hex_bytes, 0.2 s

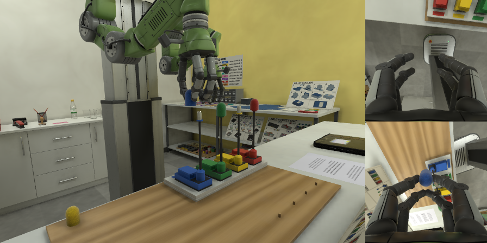R 34 23 519, 0 100 -2, -43 2 90, 20, tips 18 -18 146, 18 18 146, -18 3 146, -18 -7 146. L 125 64 931, 0 100 0, -72 0 -70, 49, tips 18 33 147, 18 -32 147, -18 -32 147, -18 32 147. Base. Camera 1057, -1 17 99, 100 3 0

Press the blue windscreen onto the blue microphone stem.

6C98D881A7F87FA902F508008008008008008008008008008008008007FE7FC8008008008009B5800800800800800800800800800800800800800800800
